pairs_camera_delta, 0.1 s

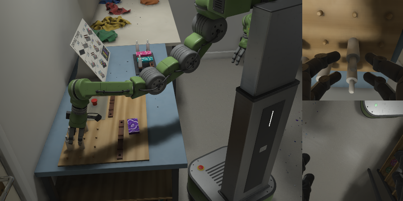R 596 -265 1799, 5 81 58, -88 31 -35, 126, tips 18 -74 147, 18 74 147, -18 74 147, -18 -74 147. L -317 159 1199, -21 80 56, 6 59 -81, 37, tips 18 26 147, 18 -27 146, -18 -26 147, -18 26 147. Base. Camera 887, -5 -81 -58

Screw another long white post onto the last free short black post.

R: position x=+0 y=+0 z=+0 rotation rx=+0.0 ry=+0.0 rz=+0.1 | L: position x=-3 y=+9 z=+7 rotation rx=-0.1 ry=-0.2 rz=+0.2 thumb thumb_x=+0 thumb_y=+0 thumb_z=+0 index index_x=+0 index_y=+0 index_z=+0 middle middle_x=+0 middle_y=+0 middle_z=+0 ring ring_x=+0 ring_y=-1 ring_z=+0 | base forward=+0 left=+0 turn_left=+0.0
